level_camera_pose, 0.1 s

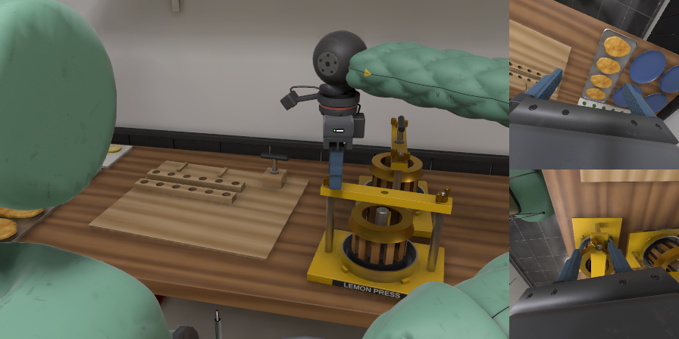R 135 391 785, 0 100 0, 12 0 99, 50. L -492 266 936, 0 100 0, -99 0 15, 110. Camera 582, -1 43 90, 100 2 0
R534598446500600500512500599050 L377566484500600500401500515110

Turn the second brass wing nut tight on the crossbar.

R533599448501600500512500599050
